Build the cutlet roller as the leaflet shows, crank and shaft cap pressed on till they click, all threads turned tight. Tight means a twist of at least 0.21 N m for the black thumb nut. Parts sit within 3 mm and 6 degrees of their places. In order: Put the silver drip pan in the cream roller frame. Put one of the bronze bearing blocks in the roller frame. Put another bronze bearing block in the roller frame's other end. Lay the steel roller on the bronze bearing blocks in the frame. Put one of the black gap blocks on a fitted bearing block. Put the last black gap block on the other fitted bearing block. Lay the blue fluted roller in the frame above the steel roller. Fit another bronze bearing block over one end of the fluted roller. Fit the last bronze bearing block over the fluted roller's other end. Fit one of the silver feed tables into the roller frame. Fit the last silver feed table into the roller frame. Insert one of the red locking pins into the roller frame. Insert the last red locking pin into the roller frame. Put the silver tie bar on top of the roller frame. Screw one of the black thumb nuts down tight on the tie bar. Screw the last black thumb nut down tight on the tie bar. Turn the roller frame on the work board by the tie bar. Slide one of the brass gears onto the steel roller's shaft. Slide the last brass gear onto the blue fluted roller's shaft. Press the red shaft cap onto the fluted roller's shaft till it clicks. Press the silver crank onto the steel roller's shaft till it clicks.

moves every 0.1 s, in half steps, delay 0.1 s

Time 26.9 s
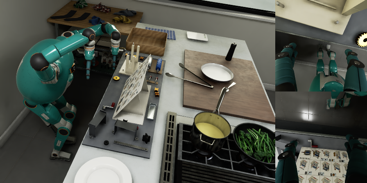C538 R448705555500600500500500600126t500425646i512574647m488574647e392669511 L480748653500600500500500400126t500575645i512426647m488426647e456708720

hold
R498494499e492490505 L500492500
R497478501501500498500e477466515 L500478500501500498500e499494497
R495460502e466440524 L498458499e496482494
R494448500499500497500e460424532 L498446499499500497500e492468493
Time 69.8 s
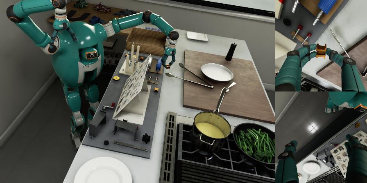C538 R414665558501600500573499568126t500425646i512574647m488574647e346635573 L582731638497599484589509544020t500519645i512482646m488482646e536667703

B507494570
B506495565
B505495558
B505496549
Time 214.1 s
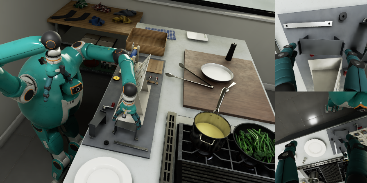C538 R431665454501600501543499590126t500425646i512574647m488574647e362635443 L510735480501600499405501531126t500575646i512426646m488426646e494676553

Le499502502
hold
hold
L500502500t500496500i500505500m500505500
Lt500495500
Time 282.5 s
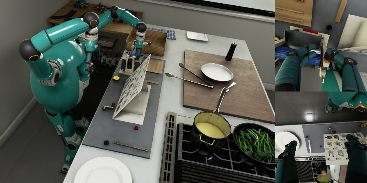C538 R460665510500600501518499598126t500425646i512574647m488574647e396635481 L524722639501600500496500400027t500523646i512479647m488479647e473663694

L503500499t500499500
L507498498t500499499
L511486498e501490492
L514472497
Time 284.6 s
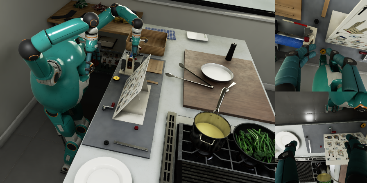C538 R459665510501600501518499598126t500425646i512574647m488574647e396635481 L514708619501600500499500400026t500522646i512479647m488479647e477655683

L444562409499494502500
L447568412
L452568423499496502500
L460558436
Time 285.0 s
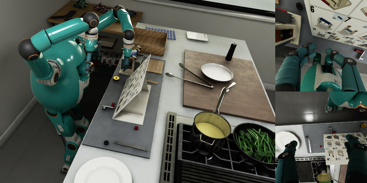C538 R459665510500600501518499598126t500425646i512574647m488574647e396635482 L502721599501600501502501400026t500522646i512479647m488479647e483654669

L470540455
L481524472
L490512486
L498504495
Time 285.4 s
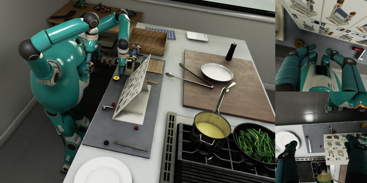C538 R460665510500600501518499598126t500425646i512574647m488574647e396635482 L496730588500600501504501400026t500522646i512479647m488479647e488656659

hold
hold
hold
B500497498
B501493496
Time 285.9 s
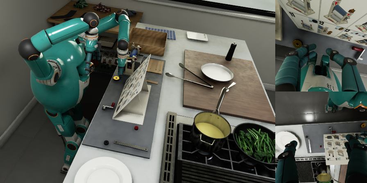C538 R460665510501600501518499598126t500425646i512574647m488574647e396635482 L495731587500600500504500400026t500522646i512479647m488479647e488656659

B502488492
B502483489
B502478487
B502474484
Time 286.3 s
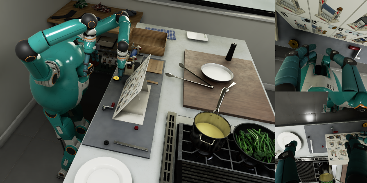C538 R458665505500600501520499598126t500425646i512574647m488574647e393635477 L495731581500600500501500400026t500522646i512479647m488479647e489656652

B503471482
B503469480
B504466478
B504464477
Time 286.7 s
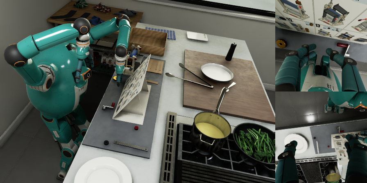C538 R452665489501600501525499597126t500425646i512574647m488574647e386635465 L493731563500600500496500400026t500522646i512479647m488479647e491656635

B504463477
B503463477
B503463476
L499500502 B503464477
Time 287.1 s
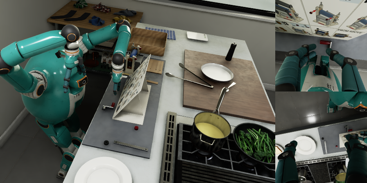C538 R444665470501600501532499595126t500425646i512574647m488574647e376635451 L490731541500600500489500401026t500522646i512479647m488479647e493656613

Le496492499 B504466479
B504469480
B503472481
B502475484
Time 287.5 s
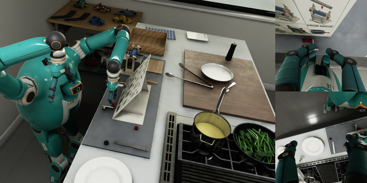C538 R435665452501600501538499592126t500425646i512574647m488574647e366635438 L485731520500600500483500402026t500522646i512479647m488479647e493655592

B502479487
B502483490
B501488492
B501493495
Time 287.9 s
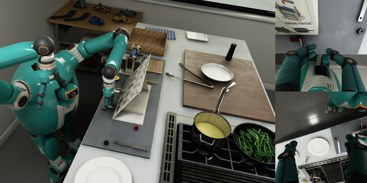C538 R428665442501600501542499591126t500425646i512574647m488574647e359635430 L482731507500600500478500402026t500522646i512479647m488479647e492655579

hold
hold
hold
hold
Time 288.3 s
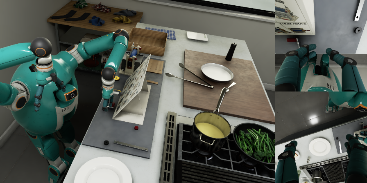C538 R427665440501600501543499590126t500425646i512574647m488574647e358635428 L481731505500600500478500403026t500522646i512479647m488479647e492655576

hold
hold
hold
L508504490
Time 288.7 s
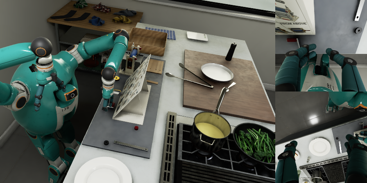C538 R427665440501600501543499590126t500425646i512574647m488574647e358635429 L481731505500600500478500403026t500522646i512479647m488479647e492655576

L518508479
L532516460
L544522444
L557528432
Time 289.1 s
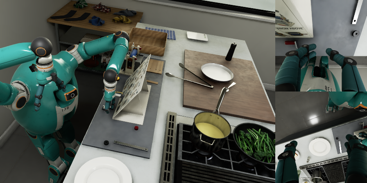C538 R427665440501600501543499590126t500425646i512574647m488574647e358635428 L485732500500600500478500403026t500522646i512479647m488479647e493658572

L565530422
L568532419
L567534416
L567532416
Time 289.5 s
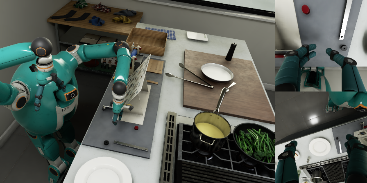C538 R427665440501600501543499590126t500425646i512574647m488574647e358635428 L498739484499600501478501403026t500522646i512479647m488479647e494667556

L566530420
L558528430
L549524441
L538516454
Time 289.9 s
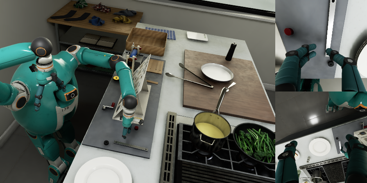C538 R427665440501600501543499590126t500425646i512574647m488574647e358635429 L512745467499600501478501403026t500522646i512479647m488479647e489680537

L525512467
L514506480
L507504492
hold
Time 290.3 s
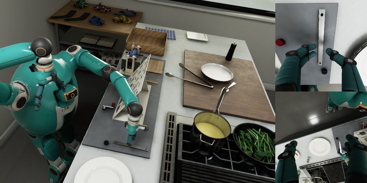C538 R427665440501600501543499590126t500425646i512574647m488574647e358635429 L518748460500600500478500403026t500522646i512479647m488479647e481688524

L503500499
hold
hold
hold
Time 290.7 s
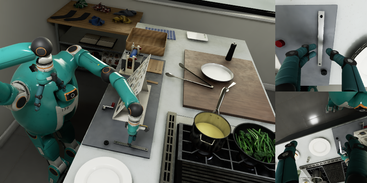C538 R427665440501600501543499590126t500425646i512574647m488574647e358635429 L519748460500600500478500403026t500522646i512479647m488479647e480689523

hold
L500504500
L499508502
L499514502
L502518501
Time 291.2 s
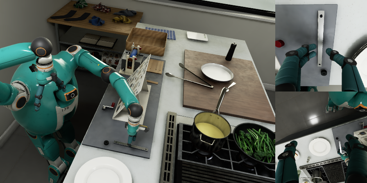C538 R427665440501600501543499590126t500425646i512574647m488574647e358635428 L518749460500600500477500403026t500522646i512479647m488479647e480689524

L502524501
L502524501
L501524503498498499500
L499522502
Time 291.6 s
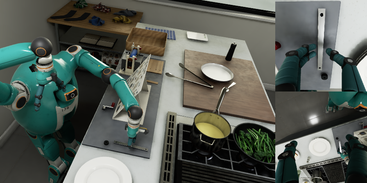C538 R427665440501600501543499590126t500425646i512574647m488574647e358635428 L519754460500600500478500403026t500522646i512479647m488479647e481691524

L502514501
L500510500
hold
hold
